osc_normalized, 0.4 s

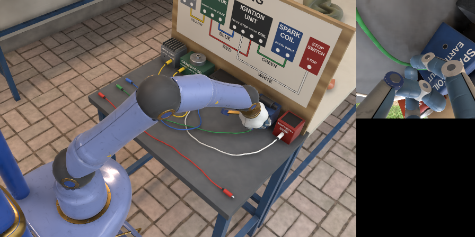R 636 -214 37, 54 -1 -84, 84 0 54, 14, tips 0 27 100, 9 -4 143, -7 -3 144. Base. Camera -163 -535 910, 52 44 -73, 69 -72 5

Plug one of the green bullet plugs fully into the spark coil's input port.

[-0.014, -0.002, -0.005, 0.000, 0.000, 0.000, 0.85, 0.000, 0.000, 0.000, 0.000, 0.000, 0.000, 0.000, 0.000, 0.000, 0.000, 0.000, 0.000]
